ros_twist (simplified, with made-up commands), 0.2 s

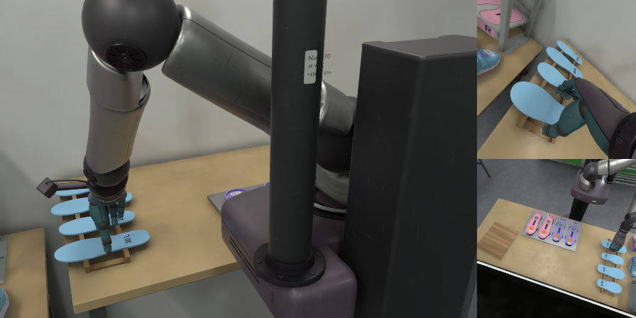R 385 346 42, 0 0 -100, 100 1 0, 78, tips 15 1 124, 21 93 125, 4 93 125, -12 94 122, -27 95 107. Base. Camera -456 381 555, 85 -34 -40, -38 -93 -1

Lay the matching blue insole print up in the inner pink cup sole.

twist: {linear: {x: 0.000, y: -0.004, z: -0.037}, angular: {x: -0.01, y: 0.00, z: 0.04}}
gripper: {position: 0.078}
thumb: {thumb_x: 0.000, thumb_y: 0.000, thumb_z: 0.000}
index: {index_x: 0.000, index_y: 0.000, index_z: 0.000}
middle: {middle_x: 0.000, middle_y: 0.000, middle_z: 0.000}
ring: {ring_x: 0.000, ring_y: 0.000, ring_z: 0.000}
little: {little_x: 0.000, little_y: 0.000, little_z: 0.000}
cmd_vel: {linear: {x: 0.000, y: 0.000}, angular: {z: 0.00}}
